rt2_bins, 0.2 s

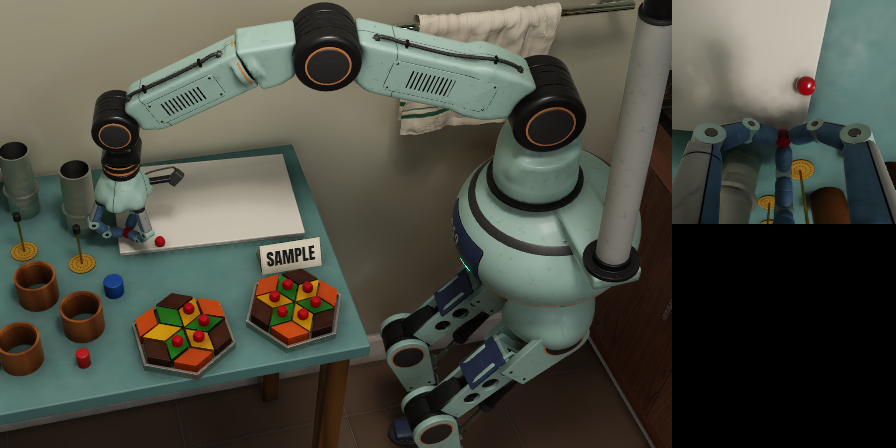R 643 -84 28, 1 0 -100, 41 91 0, 13, tips 0 -16 132, 13 7 132, -12 7 132. Base. Camera 638 1125 1248, -21 -68 -70, -97 22 8

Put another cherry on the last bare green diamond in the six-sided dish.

0 127 132 149 128 130 126 255 128 128 128 128 128 128 128 128 128 128 128 128
